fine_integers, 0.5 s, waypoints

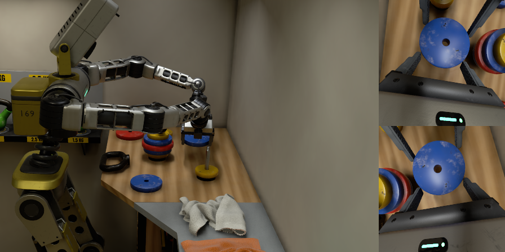R 534 162 90, 3 50 -86, 100 -7 0, 100. L 540 254 94, -3 -51 -86, -100 6 0, 98. Base. Camera 330 -1621 813, 9 94 -34, 100 -7 6
53406,16232,8966,-20007,-18543,-5388,9974,54037,25355,9430,18588,-19622,5086,9755,0,0,0

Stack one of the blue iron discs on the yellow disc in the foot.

54564,11590,17153,-18496,-19268,-5589,9172,54360,18161,17191,19278,-18626,5801,9273,2,-21,-9
